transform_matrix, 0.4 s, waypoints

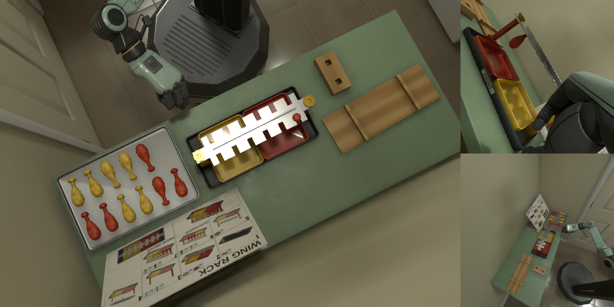R 432 247 945, 34 36 -87, -5 93 36, 15, tips 19 33 149, 20 80 150, 8 53 89, -13 48 80. Base. Camera 564 535 2028, -9 -8 -99, -56 83 -1
matrix: -0.941 -0.050 0.335 0.432 0.078 0.931 0.358 0.247 -0.330 0.362 -0.872 0.945; gripper: 0.015; thumb: 0.019 0.033 0.149; index: 0.020 0.080 0.150; middle: 0.008 0.053 0.089; ring: -0.013 0.048 0.080
base: 0.000 0.000 0.000

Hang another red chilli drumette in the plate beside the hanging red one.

matrix: -0.941 -0.051 0.336 0.432 0.077 0.931 0.357 0.247 -0.330 0.362 -0.872 0.916; thumb: 0.020 0.032 0.149
